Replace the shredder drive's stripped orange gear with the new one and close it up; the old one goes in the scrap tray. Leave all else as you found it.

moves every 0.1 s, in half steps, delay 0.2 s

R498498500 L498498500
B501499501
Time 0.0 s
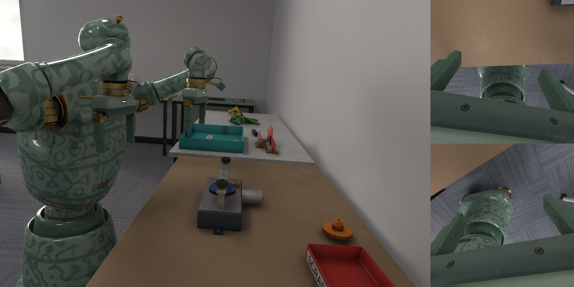C514 R442553442500600500465500406111e401522387 L487551517500600500466500406110e491504588

B502498503
R500500500 L500500500 B504495505
B507492507
B509490510
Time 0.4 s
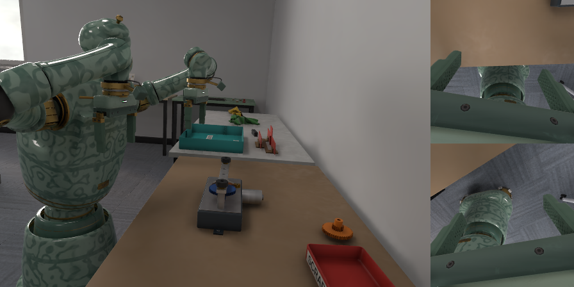C514 R442553442500600500466500406111e401522387 L488551516500600500466500406110e491504588

B511488513
B513486515
B515483517
B516482518
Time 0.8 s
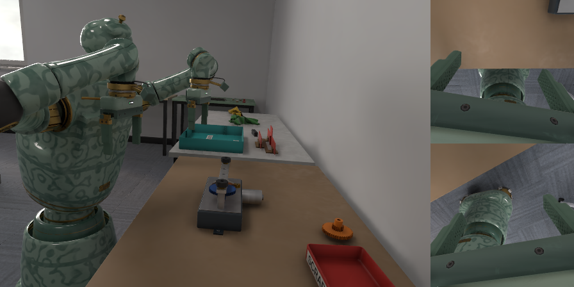C514 R448553439500600500469500405111e408522383 L490551515500600500470500405110e491504587

B518480520
B519479522
B520478523
B521477523
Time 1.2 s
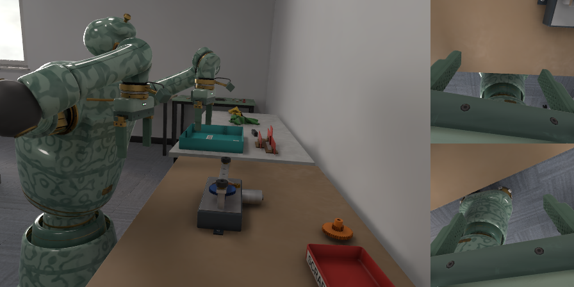C514 R457553433500600500474500403111e420522376 L495551512500600500475500403110e492504584

B522476524
B522476525
B522476525
B522477525
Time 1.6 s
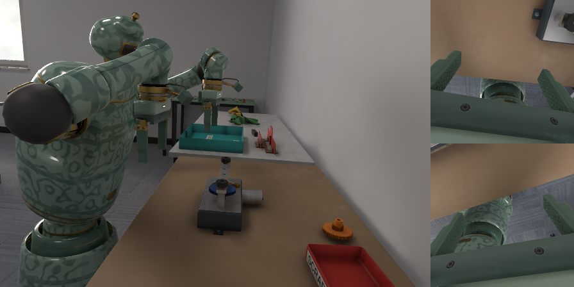C514 R468553428500600500481500402111e436522367 L501551509500600500481500402110e493504580

B521477524
B521477523
B520478522
B519480521
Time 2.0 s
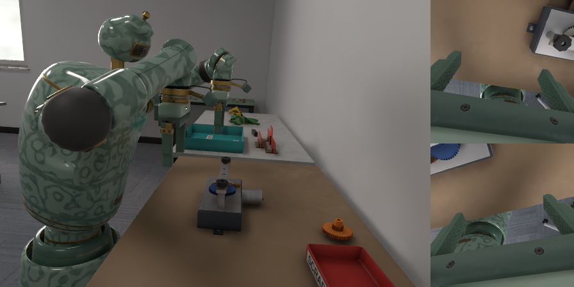C514 R483553423500600500489500401111e454522360 L509551506500600500490500401110e495504577

B517481520
B516482518
B514484516
B512486514
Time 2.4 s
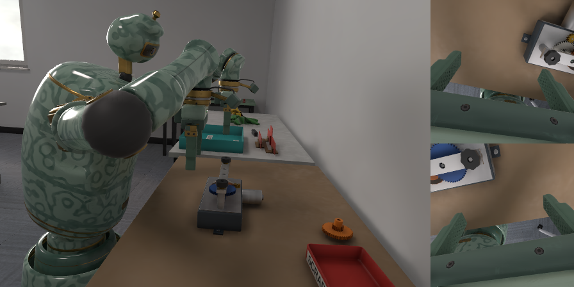C514 R494553419500600500495500400111e470522355 L515551504500600500496500400110e496504574

B510489512
B508491510
B506493507
B504495504
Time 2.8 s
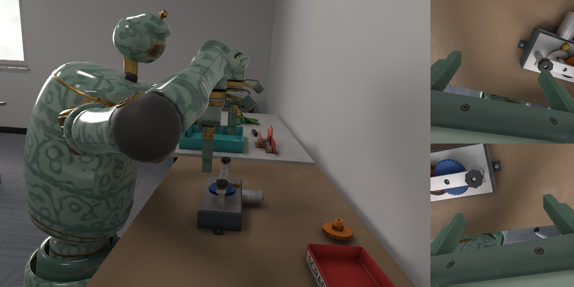C514 R501553417500600500499500400111e480522352 L518551503500600500500500400110e497504572

hold
hold
hold
Re496492499
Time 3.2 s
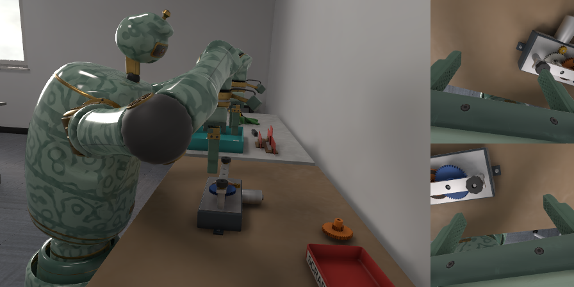C514 R503553416500600500500500400111e484522351 L520551502500600500501500400110e498504571

Re487478496
Re481466493
Re475458496 Le500498498
Re475460496
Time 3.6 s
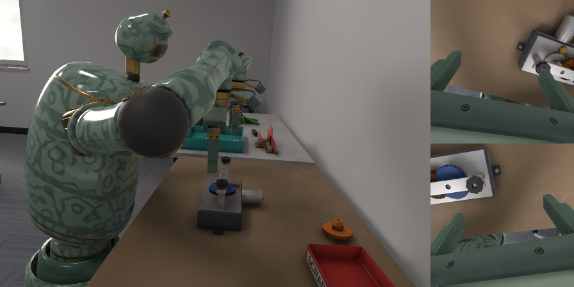C514 R503553417500600500500500400111e483520350 L520551502500600500501500400110e498504571

Re476460500
Re476458504
Re474456504
Re472456505
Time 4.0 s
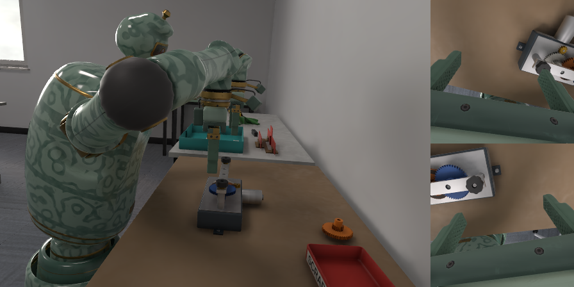C514 R503553417500600500500500400111e477511350 L520551502500600500501500400110e498504571

Re479466506
hold
hold
hold
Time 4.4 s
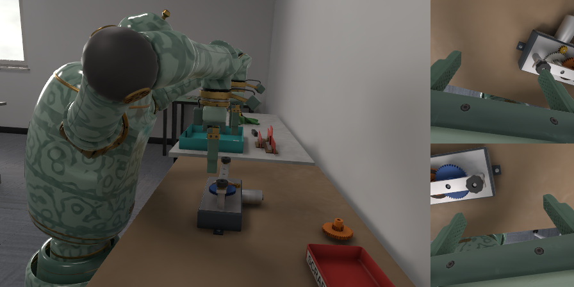C514 R503553417500600500500500400111e472503351 L519551502500600500501500400110e498504571

hold
L502500498498502498500
L505500495497506496500
L509502490495510495500e500500500
L512502488493514493500e499502504
L516502485490518489500e500504502
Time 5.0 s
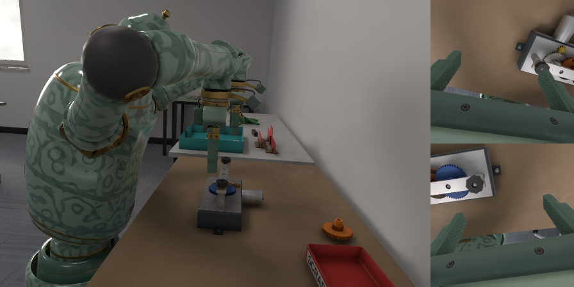C514 R503553417500600500501500400111e472502351 L520551502501600499499499400110e498505571

L521502480490520488500e504510501
L525500478489524486500e502506502
L528500475487528482500e502508502
L532496472486532478500e503510504
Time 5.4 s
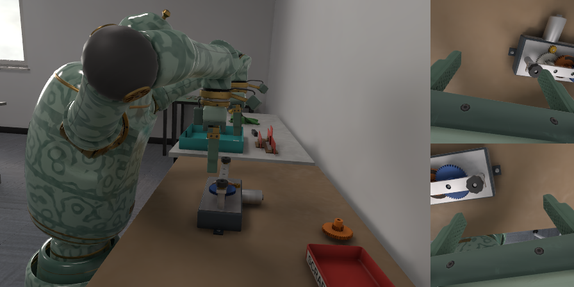C514 R503553417500600500501500400111e472502351 L523552499507600493488494401110e498506571

L535494468486536474500e501512508
L539490465487540470500e503510506
L540488463488544464500e503512506
Re500500500 L542480461489546459500e501514508
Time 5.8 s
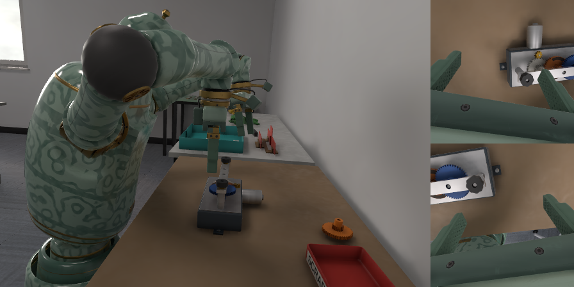C514 R503553417501600500501500400111e472502351 L531551492520596479461488409110e499508572

L544476458490550453500e503516506
L543468456491552447500e501514506
L541462455494554442500e502518510
L539452455497556436500e501516508
